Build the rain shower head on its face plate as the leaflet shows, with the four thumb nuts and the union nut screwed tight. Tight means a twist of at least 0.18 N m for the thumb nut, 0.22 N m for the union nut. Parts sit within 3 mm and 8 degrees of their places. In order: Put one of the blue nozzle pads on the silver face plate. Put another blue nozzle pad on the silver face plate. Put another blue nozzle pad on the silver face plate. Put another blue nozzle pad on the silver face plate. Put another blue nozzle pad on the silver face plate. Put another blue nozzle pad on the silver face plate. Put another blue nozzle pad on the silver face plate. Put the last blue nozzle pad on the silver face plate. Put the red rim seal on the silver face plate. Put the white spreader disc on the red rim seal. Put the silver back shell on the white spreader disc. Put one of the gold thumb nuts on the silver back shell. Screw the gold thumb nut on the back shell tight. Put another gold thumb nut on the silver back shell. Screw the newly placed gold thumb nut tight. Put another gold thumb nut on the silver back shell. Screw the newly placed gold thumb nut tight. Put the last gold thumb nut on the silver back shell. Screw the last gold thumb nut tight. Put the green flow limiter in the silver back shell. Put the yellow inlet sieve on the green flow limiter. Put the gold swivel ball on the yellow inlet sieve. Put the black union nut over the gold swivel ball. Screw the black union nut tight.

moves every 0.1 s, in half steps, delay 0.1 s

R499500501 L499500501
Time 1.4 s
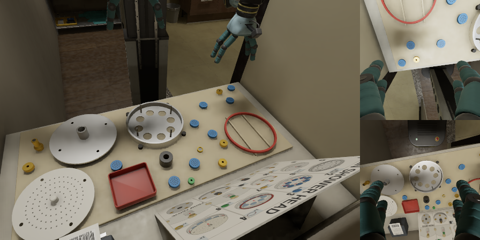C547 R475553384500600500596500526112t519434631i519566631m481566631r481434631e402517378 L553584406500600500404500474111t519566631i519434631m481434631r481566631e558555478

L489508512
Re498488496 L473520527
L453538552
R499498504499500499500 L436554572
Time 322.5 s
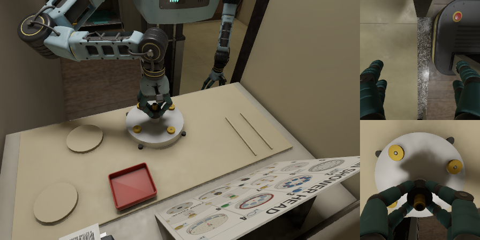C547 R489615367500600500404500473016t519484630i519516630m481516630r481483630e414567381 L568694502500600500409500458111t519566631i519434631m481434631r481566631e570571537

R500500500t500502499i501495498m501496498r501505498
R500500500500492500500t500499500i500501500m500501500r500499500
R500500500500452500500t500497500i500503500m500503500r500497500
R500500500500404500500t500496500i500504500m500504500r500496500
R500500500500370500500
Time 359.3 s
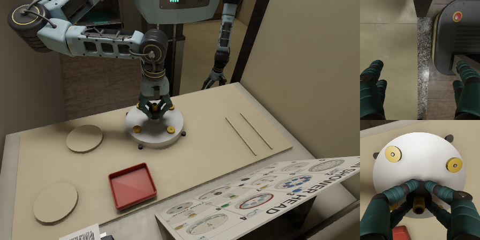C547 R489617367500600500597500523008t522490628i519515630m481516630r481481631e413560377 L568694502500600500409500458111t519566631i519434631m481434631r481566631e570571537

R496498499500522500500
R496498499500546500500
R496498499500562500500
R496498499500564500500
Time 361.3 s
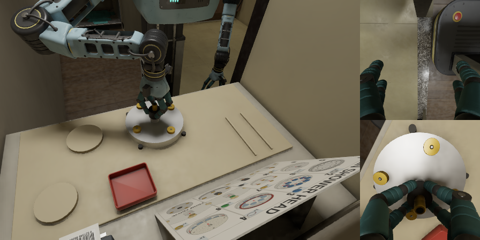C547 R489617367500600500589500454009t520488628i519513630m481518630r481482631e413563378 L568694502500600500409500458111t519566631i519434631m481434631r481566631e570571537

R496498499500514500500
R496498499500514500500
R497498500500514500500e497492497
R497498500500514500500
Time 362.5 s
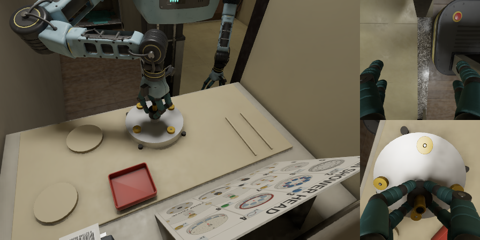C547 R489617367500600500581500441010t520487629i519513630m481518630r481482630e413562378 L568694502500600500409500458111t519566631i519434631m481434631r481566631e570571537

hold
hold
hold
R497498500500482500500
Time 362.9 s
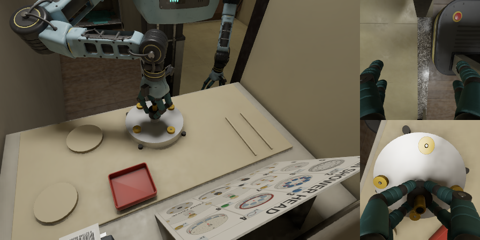C547 R489617367500600500583500444010t520487629i519514630m481518630r481482631e413562378 L568694502500600500409500458111t519566631i519434631m481434631r481566631e570571536

R497498500500460500500
R497498500499434501500
R497498500500420500500
R497498500500410500500
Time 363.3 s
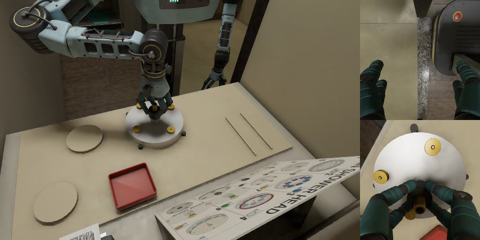C547 R489617367500600500592500462010t521489628i519515630m481517630r481481631e413562378 L568694502500600500409500458111t519566631i519434631m481434631r481566631e570571537

R497498500500410500500
R497498500500422500500m500481492r500524490
R497498500500438500500
R497498500500460500500
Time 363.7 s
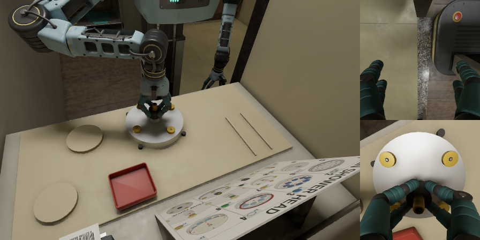C547 R489617367500600500600500509007t522491628i519515630m481516630r481480631e413561377 L568694502500600500409500458111t519566631i519434631m481434631r481566631e570570537

hold
hold
hold
R496498499500520500500
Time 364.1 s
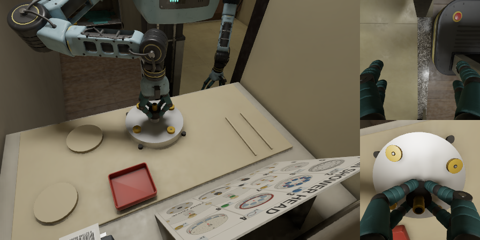C547 R489617367500600500597500525008t522491628i519514630m481516630r481480631e413560377 L568694502500600500409500458111t519566631i519434631m481434631r481566631e570570537

R496498499500544500500
R497498500500562500500
R499498499500564500500
R499498499500560500500
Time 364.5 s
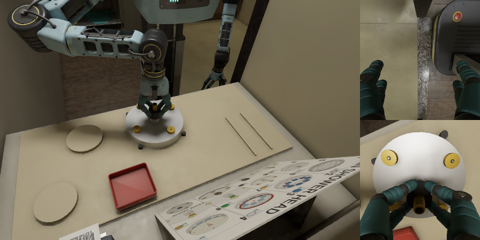C547 R489616367500600499600500505008t521489628i519514630m481517630r481481631e413561378 L568694502500600500409500458111t519566631i519434631m481434631r481566631e570571537

R499498499500554500500
R497498500500544500500
R497498500500536500500
R497498500500532500500
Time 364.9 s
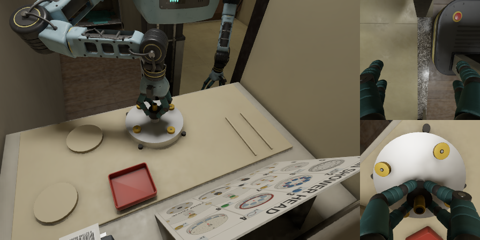C547 R489616367500600499597500474009t521488628i519513630m481518631r481482631e413562378 L568694502500600500409500458111t519566631i519434631m481434631r481566631e570570537

R497498500501530499500
R497498500501524499500
R497498500500518500500
R497498500500516500500e500494497
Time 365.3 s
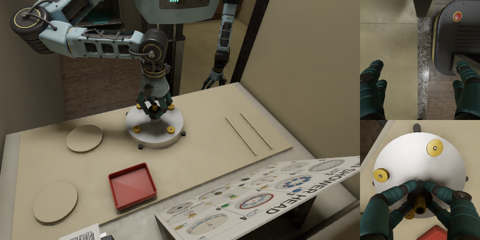C547 R489616367500600500592500460009t520488628i519513630m481518631r481482631e413562378 L568694502500600500409500458111t519566631i519434631m481434631r481566631e570570537

R497498500500514500500
R497498500500514500500
R497498500500514500500
R497498500500514500500
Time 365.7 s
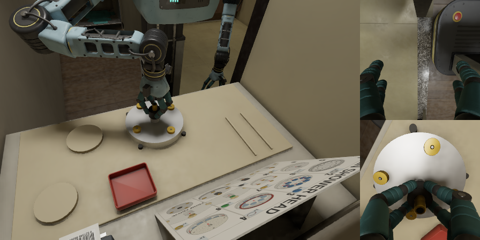C547 R489616367500600499589500455009t520488628i519513630m481518631r481482631e413562378 L568694502500600500409500458111t519566631i519434631m481434631r481566631e570571537

R497498500500514500500
R497498500500514500500
R497498500501514499500
R497498500501514499500
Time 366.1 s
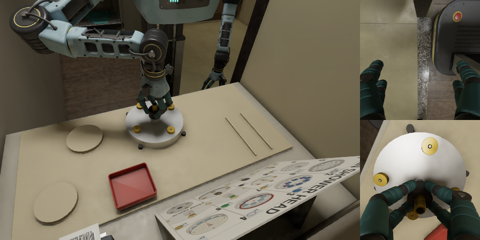C547 R489616367500600499587500450009t520488628i519513630m481518631r481482631e413562378 L568694502500600500409500458111t519566631i519434631m481434631r481566631e570571537

R497498500500514500500
R497498500500514500500
R497500500500514500500
R497500500500514500500
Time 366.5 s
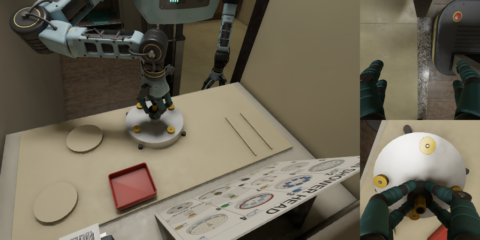C547 R489616367500600499584500446009t520488628i519513630m481518631r481482631e413562378 L568694502500600500409500458111t519566631i519434631m481434631r481566631e570571537

R497498500500514500500
R497498500500514500500
R497498500500516500500
R497498500500516500500
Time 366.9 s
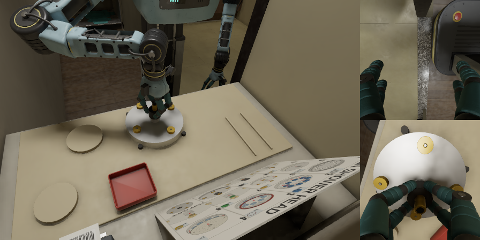C547 R489616367500600499581500442010t520488628i519513630m481519631r481482631e413562378 L568694502500600500409500458111t519566631i519434631m481434631r481566631e570571537

R497498500500516500500
R497500500500516500500
R497500500500516500500
R499500499500516500500
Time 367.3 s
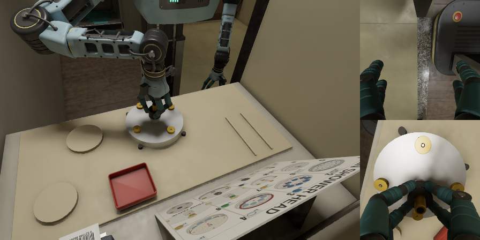C547 R489616367500600499578500438010t520487628i519513630m481519631r481482631e413562378 L568694502500600500409500458111t519566631i519434631m481434631r481566631e570571537

R497498497501514499500
R497498497501518499500
R497500497500524500500
R497500497500530500500
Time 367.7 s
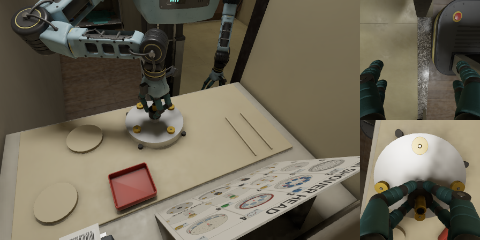C547 R489616368500600500574500432007t520488628i519512629m481520631r481481631e413563378 L568694502500600500409500458111t519566631i519434631m481434631r481566631e570571537

R496500496500530500500
R494498498501524499500i500487493
R494498498500520500500
R496498496500516500500i500488494m500474489
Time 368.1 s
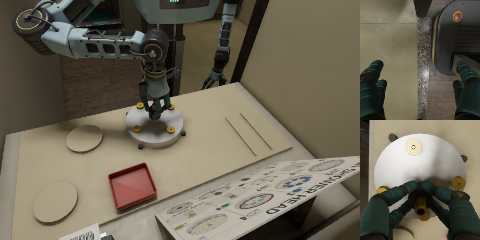C547 R489617368500600500564500423005t519489628i519510629m481522631r481481631e413563378 L568694502500600500409500458111t519566631i519434631m481434631r481566631e570571537

R496498496500514500500i500487493
R496498496501514499500
R494498498501514499500
R494498498500514500500
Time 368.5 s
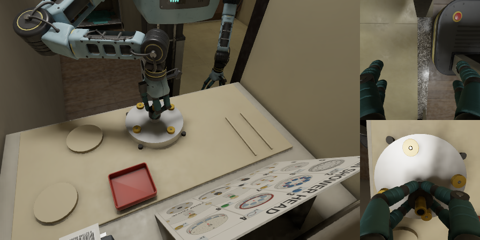C547 R489617368499600500559500419002t520491627i519509629m481522631r481481631e414564378 L568694502500600500409500458111t519566631i519434631m481434631r481566631e570571537

R493498496499514499500t499505498
R493498496499514499500
R493498496500514500500
R494498498500514500500
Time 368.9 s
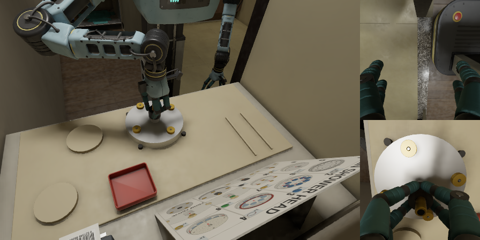C547 R489617368500600499555500416001t519492627i519509628m481522631r481481631e413564379 L568694502500600500409500458111t519566631i519434631m481434631r481566631e570571537

R494498498501514499500
R494498498501514499500
R494498498500514500500
R494498498500516500500
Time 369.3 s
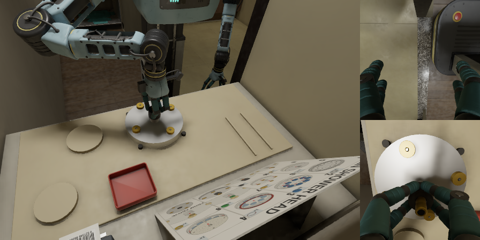C547 R489617368500600500550500414001t519492627i519509628m481522631r481481631e413564379 L568694502500600500409500458111t519566631i519434631m481434631r481566631e570571537

R494498498500516500500
R494498498500514500500
R494498498500514500500
R494498498499518499500
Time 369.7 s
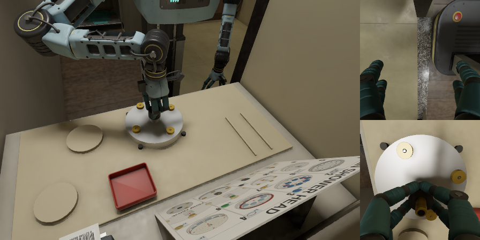C547 R489617368499600500545500411000t519492627i519507628m481523631r481480631e414564379 L568694502500600500409500458111t519566631i519434631m481434631r481566631e570571537

R494498498500524497500
R493498496500528497500
R491498498501530499500i500492495
R491496498500530500500
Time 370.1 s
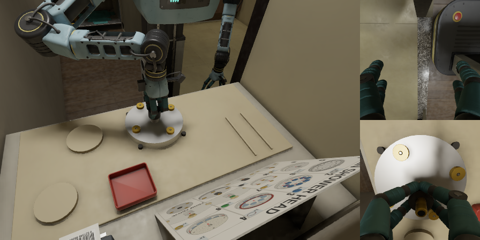C547 R489617368500600500535500406000t519492627i519505627m481523632r481481631e414565379 L568694502500600500409500458111t519566631i519434631m481434631r481566631e570571537

R491496498500530500500
R491496498500524500500
R491496498500520500500m500472489
R491496498499516499500i500495496
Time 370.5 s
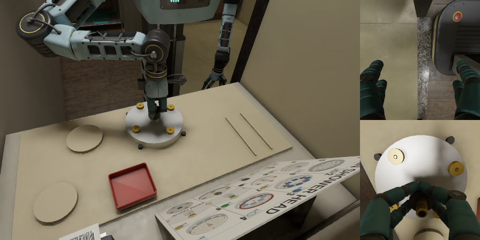C547 R489617368499600500522500402000t519492627i519504627m481524632r481481631e414565379 L568694502500600500409500458111t519566631i519434631m481434631r481566631e570571537

R491496498500514497500
R490496496500514497500
R490496496501514499500i500495496
R490496496500516500500
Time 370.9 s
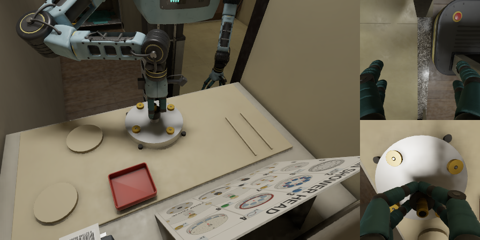C547 R490617368499600500516500401000t519492627i519503627m481525632r481482631e414566379 L568694502500600500409500458111t519566631i519434631m481434631r481566631e570571537

R490498496500514500500
R490496496499514499500
R490496496499516499500
R490496496500516497500
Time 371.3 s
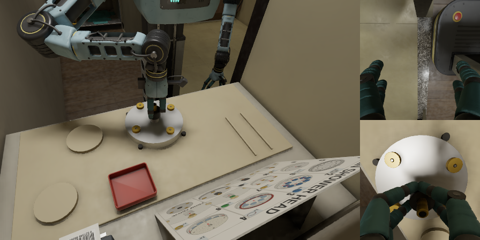C547 R490617368499600500511500401000t519491627i519503626m481525632r481482631e414566379 L568694502500600500409500458111t519566631i519434631m481434631r481566631e570571537

R490496496501516499500
R490496496501516499500
R490498496500516500500
R490498496499516499500
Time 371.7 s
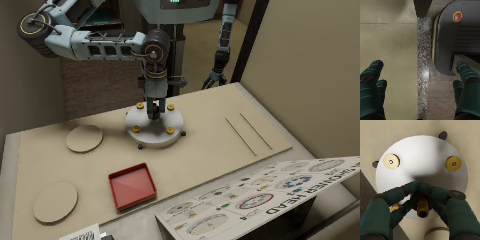C547 R490617368499600500506500400000t519491627i519502626m481526632r481482631e414566379 L568694502500600500409500458111t519566631i519434631m481434631r481566631e570571537

R490496496499514499500
R490496496500514500500
R490496496500514500500
R489498498500520500500
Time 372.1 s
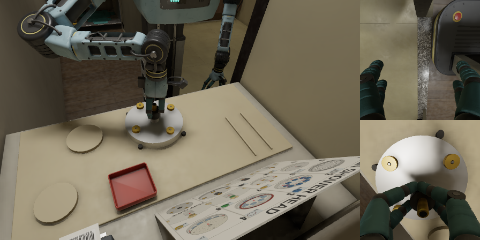C547 R490617368499600500500500400000t519491627i519502626m481526632r481482631e414566380 L568694502500600500409500458111t519566631i519434631m481434631r481566631e570571537

R489496498499524499500
R489496498499528499500
R496500502500496500500
hold
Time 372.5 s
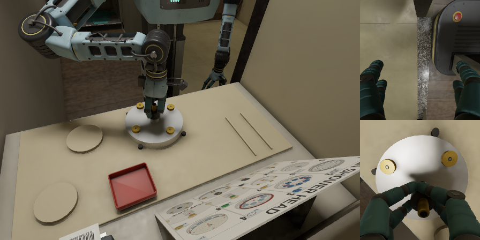C547 R490617368499600500489500401000t519490627i519501625m481526632r481483630e414567380 L568694502500600500409500458111t519566631i519434631m481434631r481566631e570571537

R494500500
hold
hold
hold
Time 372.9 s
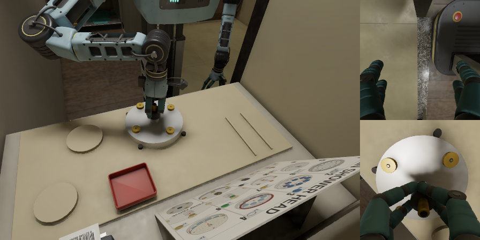C547 R490617368499600500495500400000t519491627i519502625m481526632r481483630e415567380 L568694502500600500409500458111t519566631i519434631m481434631r481566631e570571536

hold
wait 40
R493498499500500497500t500502499i500500499m500473490r500518492
R491498498t500492502i500511503m500486495r500505497
R488496495t500482504i500524506m500499499r500492501
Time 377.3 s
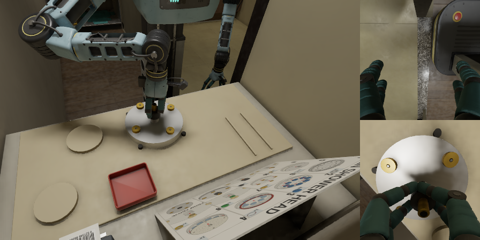C547 R490617368499600500494500400000t519491627i519502625m481526632r481483630e415567380 L568694502500600500409500458111t519566631i519434631m481434631r481566631e570571537

R485496492501494499500t500487504i500522506m500498499r500494501
R483496493500462500500t500488502i500530506m500502499r500489501
R484498491500424500500t500495500i500531505m500500499r500493500
R485500492500388500500i500530504r500496500
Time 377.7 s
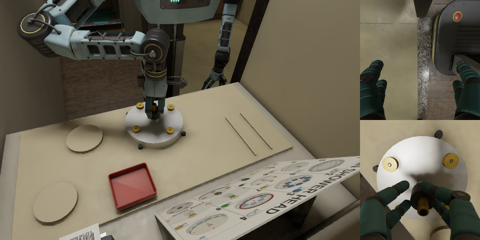C547 R489616368500600500501500400021t519475631i519512628m481528632r481476631e413566380 L568694502500600500409500458111t519566631i519434631m481434631r481566631e570571537

R494500498500370500500t500501500i500508501m500499500r500501500
R500498500500370500500t500501500i500495500r500501500
R503498503500380500500t500502500i500494499m500498500r500502500
R501498501500406500500i500498499m500497499r500503499
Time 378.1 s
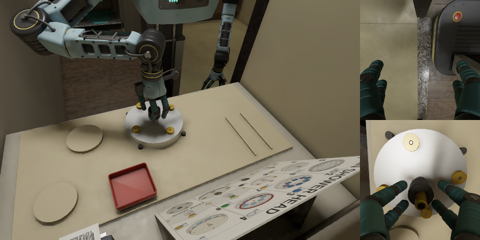C547 R487616366500600500566500425046t519473631i519535632m481528631r481473631e412563379 L567694502500600500409500458111t519566631i519434631m481434631r481566631e570571536

R500500500500434500500t500507499i500493499m500489498r500511498
R499500499500464500500t500501500i500495500m500499500r500501500
R499500501t500499500m500502501r500498501
hold
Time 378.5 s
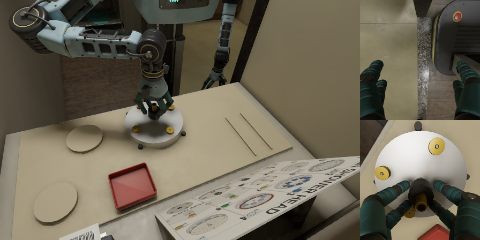C547 R488616367500600500593500462035t519477631i519528631m481522630r481479630e412562379 L568694502500600500409500458111t519566631i519434631m481434631r481566631e570571537

Rt500498500i500499500
R500500500
Rt500504500i500496500m500497500r500503500
R503500500i500494499m500494499r500507499
R504502501i500496500m500495500r500505500
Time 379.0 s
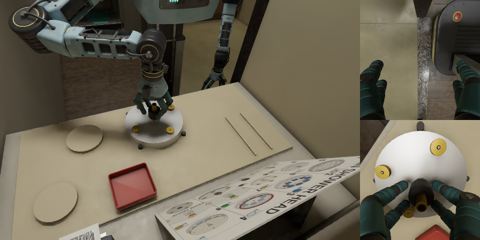C547 R488616367500600500593500464034t519475631i519526631m481525631r481475631e412562379 L568694502500600500409500458111t519566631i519434631m481434631r481566631e570571537

Rt500510500i500489500m500490500r500505500
Rt500504500m500496500r500505500
Rt500499500i500499500m500501500r500505500
Rt500505498i500494497m500492497r500509497
